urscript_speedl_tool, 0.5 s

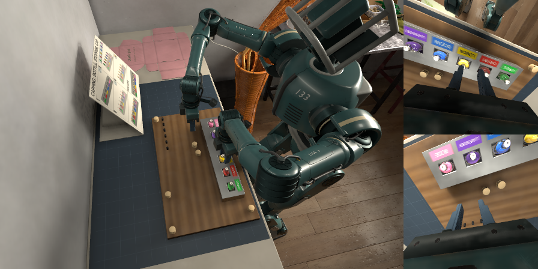R -39 813 704, 0 100 0, 14 0 -99, 35. L 89 821 552, 0 100 0, 34 0 -94, 32. Base. Camera 914, 0 78 62, 100 0 0

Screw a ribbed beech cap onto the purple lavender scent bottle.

speedl(in_tool([0.006, 0.083, 0.040, 0.00, 0.00, -0.24]), a=5) # right
rq_move(173) # right
speedl(in_tool([0.015, 0.197, -0.004, 0.00, 0.01, -1.71]), a=5) # left
rq_move(173) # left
set_base([0.000, 0.000, 0.000])
